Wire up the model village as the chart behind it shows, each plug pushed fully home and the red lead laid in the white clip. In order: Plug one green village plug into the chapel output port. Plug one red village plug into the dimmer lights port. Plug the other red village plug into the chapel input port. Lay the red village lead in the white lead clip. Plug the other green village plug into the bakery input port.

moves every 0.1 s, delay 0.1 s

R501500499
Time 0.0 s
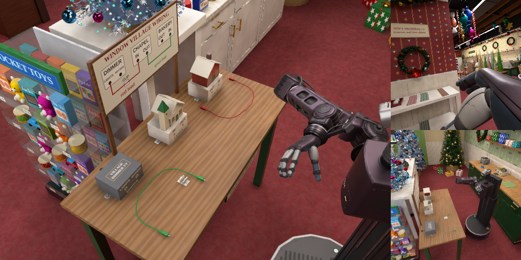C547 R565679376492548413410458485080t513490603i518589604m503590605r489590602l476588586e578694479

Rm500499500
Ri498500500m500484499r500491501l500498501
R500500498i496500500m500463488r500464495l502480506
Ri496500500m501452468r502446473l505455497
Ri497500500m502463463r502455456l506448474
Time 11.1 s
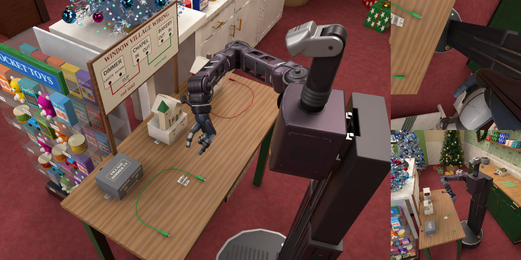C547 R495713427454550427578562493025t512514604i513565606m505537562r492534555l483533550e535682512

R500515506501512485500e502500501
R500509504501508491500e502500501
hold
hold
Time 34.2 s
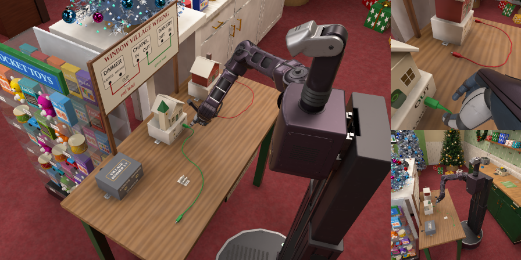C547 R495776516445583503551531580014t513521604i513558605m505536562r492534553l482532548e545684517

hold
R500500499r500500502
Rl500501501
R506497504t500492501i500507500
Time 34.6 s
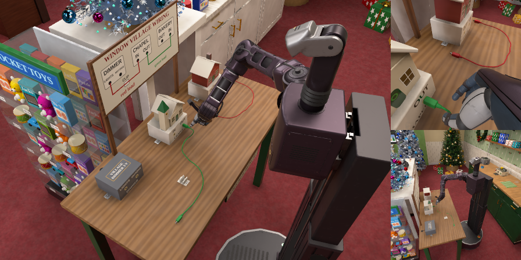C547 R494776516445583503551531580013t513521604i513558605m505536562r492534555l482532549e545684517

R514493512501500500500
R521493524503501498500t500493500
R524497536507502496500
R523502543510503494500
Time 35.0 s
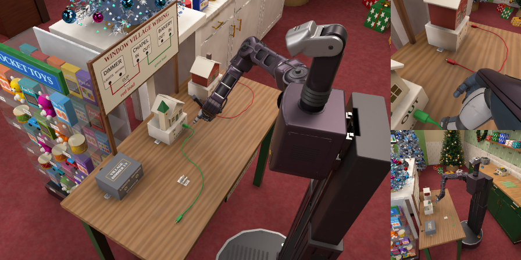C547 R501774525447584507552527581024t513514604i513565605m505536562r492534555l482533550e552682520

R521505546511503493500
R519508546510502493500
R519511546510502493500
R516515539510503494500
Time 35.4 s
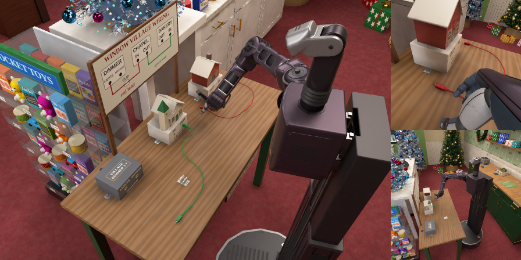C547 R509777542454587519556512582025t513513604i513565605m505536562r492534555l482533550e554683520

R511517528508502495500
R506514515505501497500
R503506505503501498500
R501501500
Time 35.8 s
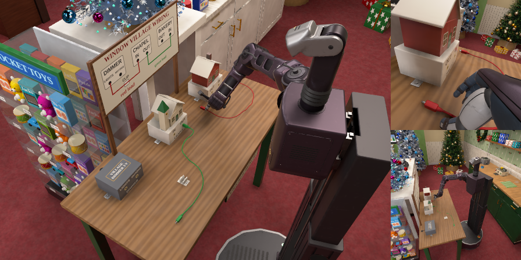C547 R513783553461587528559500581025t513513604i513565605m505536562r492534555l482533550e552689518

hold
hold
hold
R495502504t500505500i500495500
R490505509500499500500
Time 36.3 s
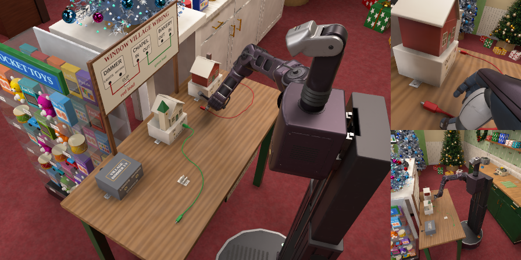C547 R513783553461587529559500581025t513513604i513565605m505536562r492534555l482533550e551689517

R486510512t500505500i500495500
R487513512500499500500t500504500i500494500
R490514509t500504500
R495514505i500494500
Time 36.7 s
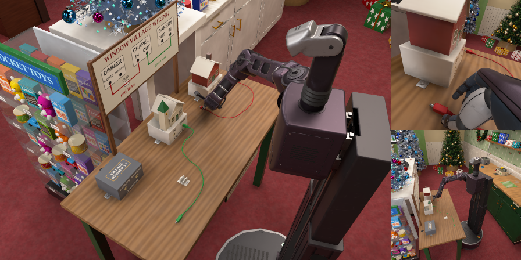C547 R508787558461588528558500582016t513519604i513559606m505536562r492534555l482533550e546695513

R498512501t500504500i500494500
R500509499t500504500i500494500
R501504499t500504500i501494500
R501501499t500504500i501494500
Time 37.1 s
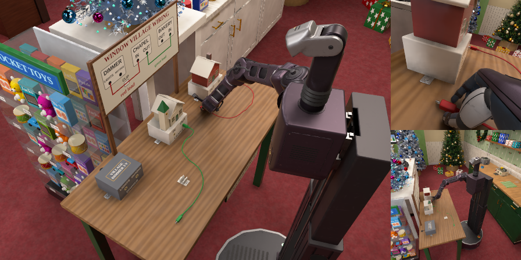C547 R507792559460588528558500582009t513523604i513553606m505536562r492534555l482533550e544699510

Rt500504500i501494500
Rt500504500i501494500
Rt500503499i500495498
Rt500508498i501490496m500500498r500500498l500500499
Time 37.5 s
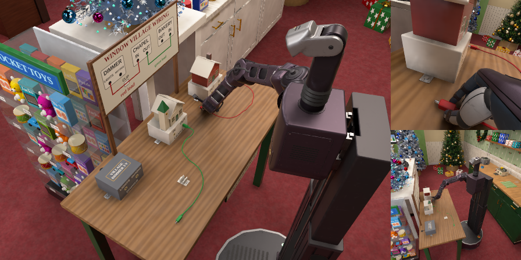C547 R507792559460587528558500582004t513526605i514548607m505536562r492534555l482533550e544700510

Rt501514495i502486493m500500497l501500498
Rt501515495r500500497
Rt501516495i502486495m500500497l501500498
R503492497499499500500r500500498l501500498
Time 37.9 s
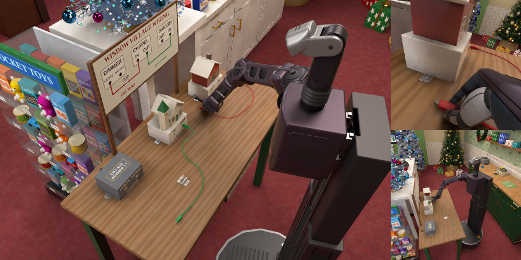C547 R507792559460587528558500582003t513526604i514547605m505537560r492534553l482533548e544700510

R509480493497498500500m500500497r500500498
R517469488494497500500i503485494r500500498l500500498
R526464480491495500500
R532465473488494500500t502514495m500500498r500500498l500500498
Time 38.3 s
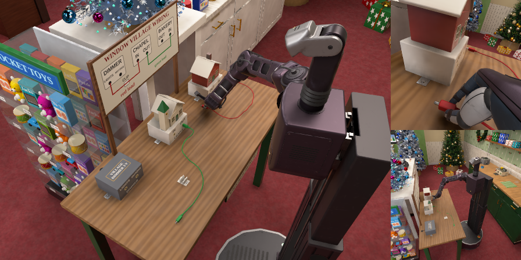C547 R511784555460589522555505583002t512527604i514547606m505537557r492534551l483533546e554687519

R534469468487494500500e556469518
R535473466487494499500
R536477465487493499500t503514496m500500498r500501498l500501499
R535481464487493500500
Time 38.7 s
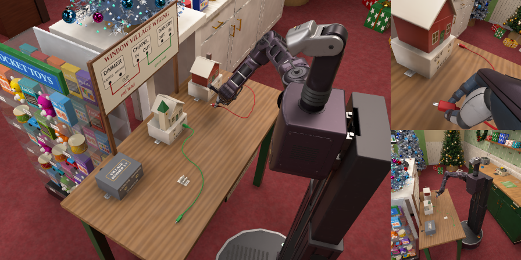C547 R525772543459591504549518585002t512527604i515547606m505537555r492534549l482533544e575676524

R536483462487493500500
R535485460487493499500t504515495m500501499r500501499l500501499
R534487459487493499500
R532489457487493500500
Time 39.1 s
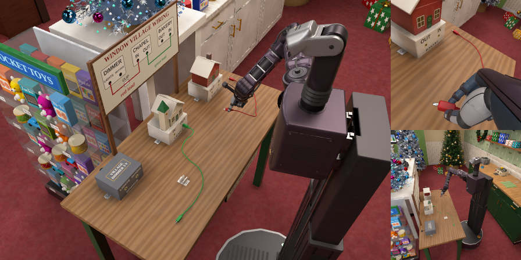C547 R539766527461590484541533585003t512526604i515546606m505537553r492535548l482535543e593669523

R531492456487494500500
R526494458488494499500
R519497464490495499500
R511498476493496499500
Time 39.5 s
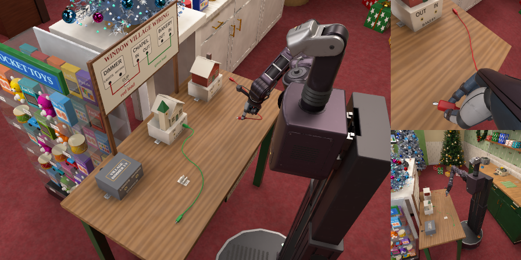C547 R551763510463587466534546582003t513527604i515547606m505538553r492535547l482535543e602665520

R505500488
R501500496
hold
hold
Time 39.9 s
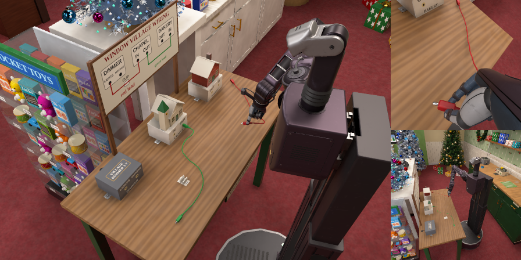C547 R553762505464585462532550580003t513527604i515547606m505538553r492535547l482535543e603664520

hold
R499500499
R498500499t504514496r499501499
hold
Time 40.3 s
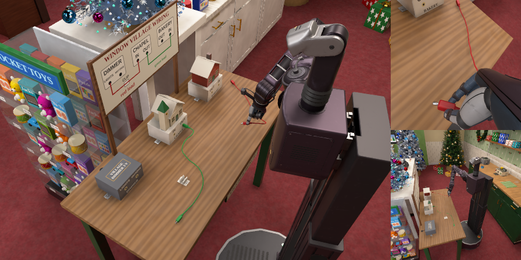C547 R553763505464585461532550580003t513527604i515547606m505538553r492535547l482535543e603665520

hold
hold
hold
B500501505
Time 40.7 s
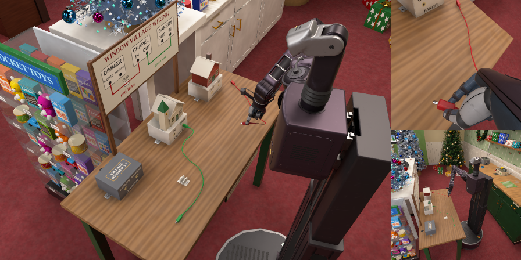C547 R553763505464585462532550580003t514526605i515547606m505538553r491536547l482535543e603665520

B500505516
R499500499 B500510531
B500514545
B499518557
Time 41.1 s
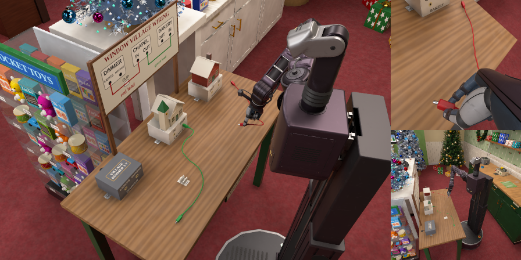C547 R546763502466585459527550582003t514526605i515547606m505538553r491536547l482535543e593665518

B499521567
B498524575
B498525579
B498525578
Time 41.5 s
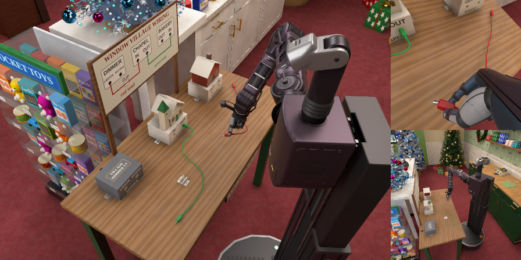C547 R527763484475585454511550586003t514526605i515547606m505538553r491536547l482535543e568665509

B499524576
B499521570
B499519561
B499516550
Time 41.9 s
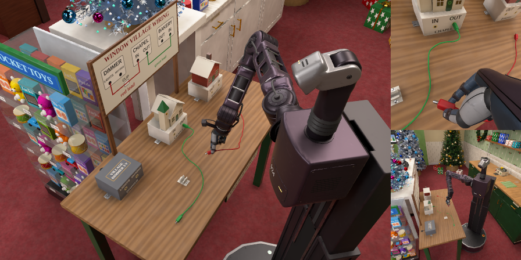C547 R511763464484585450495550587003t514526605i515547606m505538553r491536547l482535543e550665498

B500512537
B500506522
hold
hold
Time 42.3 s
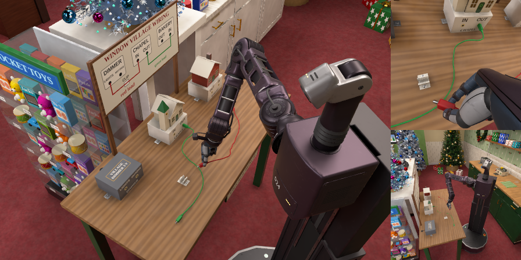C547 R504762450490585449485550585003t514526605i515547606m505538553r491536547l482535543e539665489

hold
hold
hold
hold
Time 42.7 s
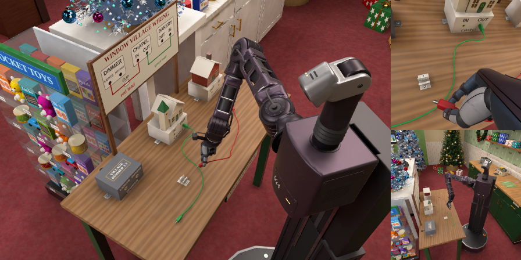C547 R504763451490585448485550585003t514526605i515547606m505538553r491536547l482535543e539665489

hold
Rt504515495
hold
hold
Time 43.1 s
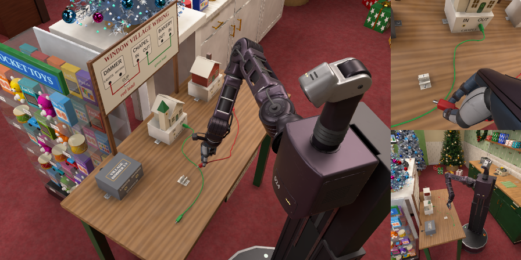C547 R504763451490585448485550585003t515526605i515547606m505538553r491536547l482535543e539665489

hold
Rt501515495
R497500495500503500500
R493500487501507500500
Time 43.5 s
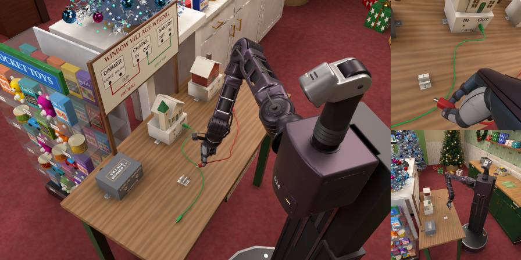C547 R504763451490585448485550585003t516526605i515547606m505538553r491536547l482535543e539665489

R488502478502512500500
R484503473502516500500
R481505471502518500500
R479506472502518500500
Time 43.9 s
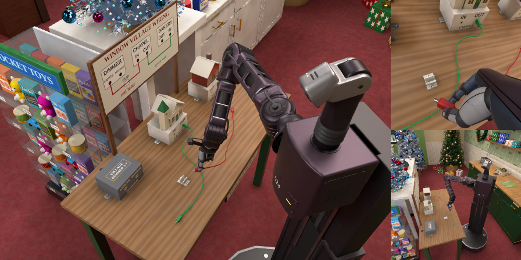C547 R499764442481586453501548588003t516527605i515547606m505538553r491536547l482535543e526671485

R478507473502518500500
R477508475502518500500
R476509477503518500500t500515495
R474509479503519500500
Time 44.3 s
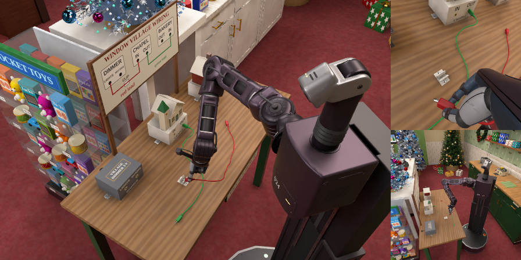C547 R489767433470587462523546586003t516527605i515547606m505538553r491536547l482535543e510678476

R471510480503517501500
R466512481504515503500e470512470
R461514483506512504500e470513466
R456515485508509506500e472514463
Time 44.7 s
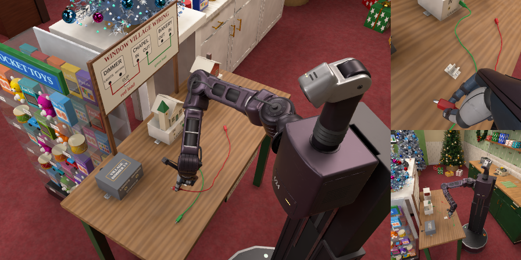C547 R478771426462588472540543581003t515527604i515547606m505538553r491536547l482535543e501682467

R454516489509508506500
R453516493509508506500
R453517499509508506500
R455517505509507506500
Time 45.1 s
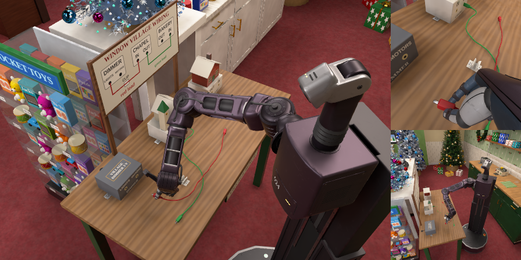C547 R457778422452587490548536580003t514527604i515547606m505538553r491536547l482535543e489690449

R459515509509507506500
R468512511507506505500
R480508510505504504500
R491503506
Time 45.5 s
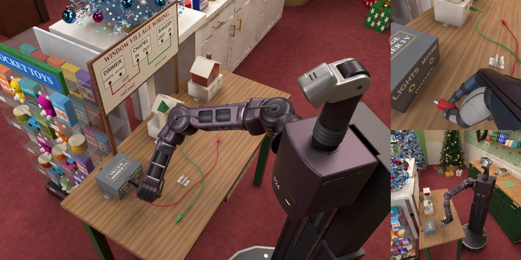C547 R441784426446584504553531579003t514527604i515547606m505538553r491536547l482535543e487696438

R499500502
hold
hold
hold
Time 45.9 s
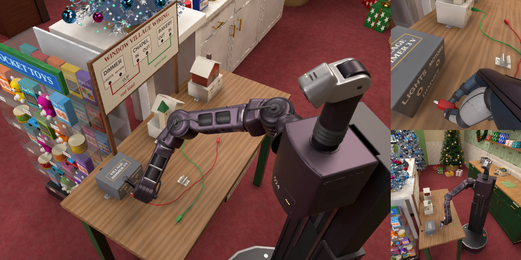C547 R440785427444583505553531579003t514527604i515547606m505538553r491536547l482535543e487696438

hold
hold
R502499500
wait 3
R497499503499500499500
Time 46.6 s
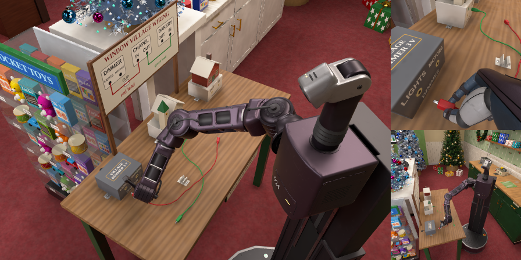C547 R440784428444583505553531579003t514527604i515547606m505538553r491536547l482535543e487696438

R494499506
R492499508499501499500
R493500507499501499500
R494499506499501498500
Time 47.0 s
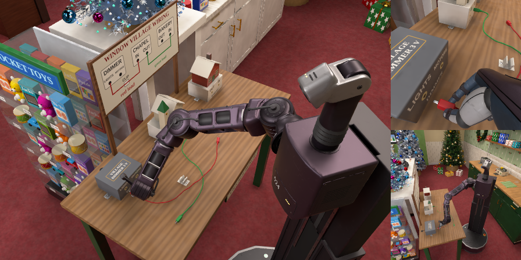C547 R437785430446584504554531578003t514527604i515547606m505538553r491536547l482535543e487696438

R494499505499501498500
R495499503
R496499503
R498499502
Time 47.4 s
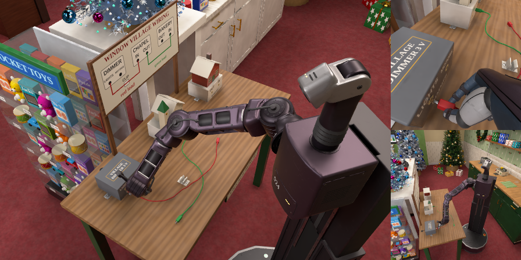C547 R435785432448585504556531577003t514527604i515547606m505538553r491536547l482535543e487697437

R498499502
R498499501
R497499502
hold
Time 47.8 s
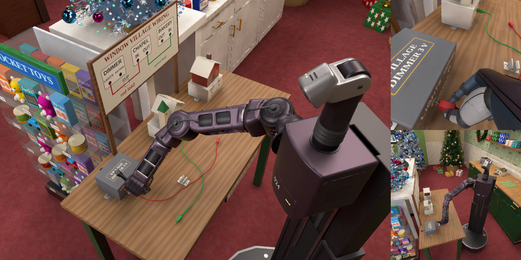C547 R434785433448585504556531577003t513527604i515547606m505538553r491536547l482535543e487697437

Rt504514495
hold
hold
Rt505521492i503478489
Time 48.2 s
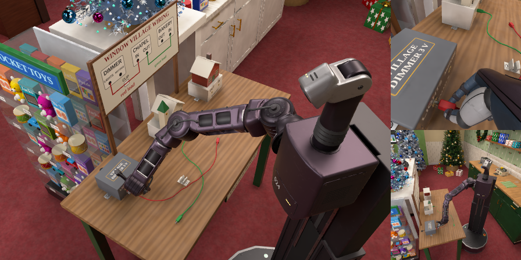C547 R434785433448585504556531577003t513527604i515547606m505538553r491536547l482535543e487697436

Rt506525489i504474486
R498499501500501500500t506526489i505473486
R497499501500503500500t506527488i506474486
R496499502500504500500
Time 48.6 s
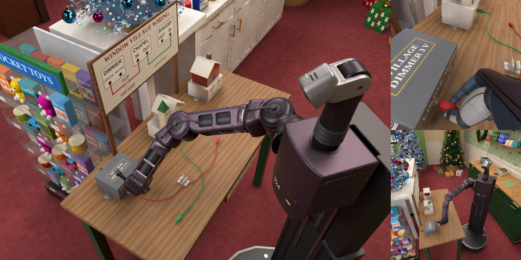C547 R434784433448585504557531576002t513527604i513546606m505538553r491536547l482535543e487697436

R496499502
R496499502500502501500
hold
hold
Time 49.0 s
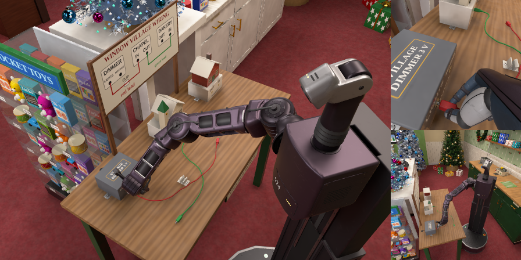C547 R433784433448585506559531574002t512528604i513547606m505538553r491536547l482535543e487698435

R497499502501499500500
R497499503501498500500
R496499503
R495499503500500501500
R494500503500501501500
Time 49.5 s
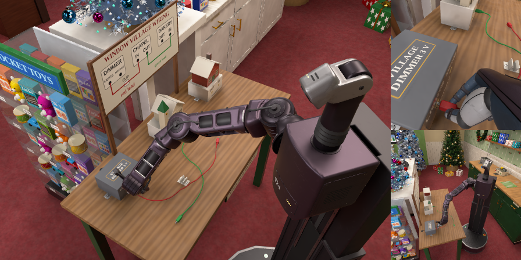C547 R433784434448585505558531576002t511528604i513547606m505538553r491536547l482535543e487697435

R494501503
hold
R494499502
hold
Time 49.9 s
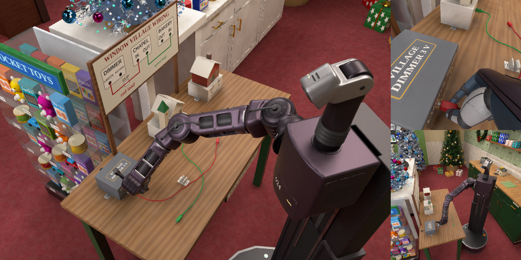C547 R433785434448585505558531575001t511528604i513547606m505538553r491536547l482535543e487698435

Rt510525489
hold
hold
R496500502500502500500t508526488i506472485
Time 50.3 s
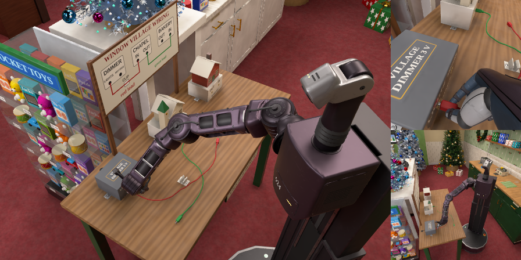C547 R432784434448585505558531575002t512528604i513547606m505538553r491536547l482535543e487698434

R497500501500503500500
R497500500501503500500
R496500500
R496499501
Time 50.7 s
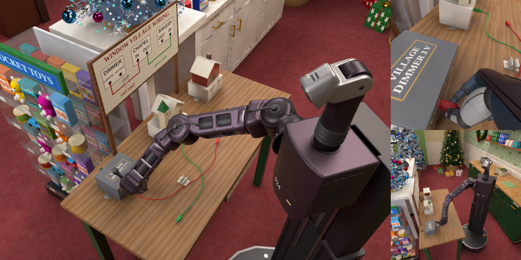C547 R432784434449586507561530573001t512528604i513547606m505538553r491536547l482535543e486698433

R497498502500500501500
R497499503
R498500503
R497501502
